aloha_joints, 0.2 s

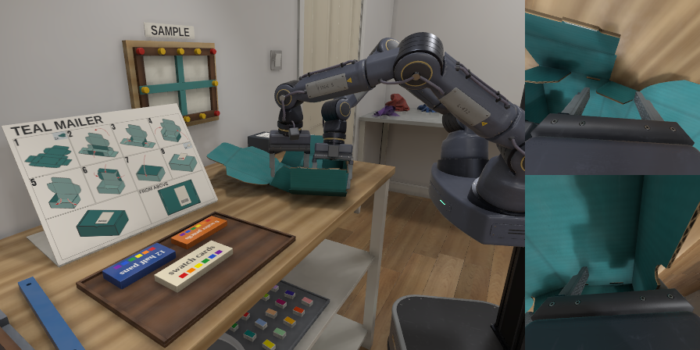R joints -9 54 23 86 -28 44 -46, 500 63 16, 3 34 -94, -100 1 -3, 90. L joints -3 54 14 58 -27 72 -62, 623 120 67, 3 -10 -99, 99 14 1, 82. Torso joints 447. Base. Camera 520 1066 380, 18 -93 -32, -98 -18 -2
[-0.052, 0.947, 0.244, 1.013, -0.472, 1.252, -1.078, 0.75, -0.165, 0.936, 0.396, 1.509, -0.481, 0.767, -0.811, 0.82, 0.447, 0.000, 0.000, 0.000]

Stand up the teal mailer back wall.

[-0.051, 0.868, 0.254, 1.117, -0.462, 1.245, -1.064, 0.74, -0.156, 0.962, 0.399, 1.490, -0.474, 0.782, -0.825, 0.82, 0.446, 0.000, 0.000, 0.000]
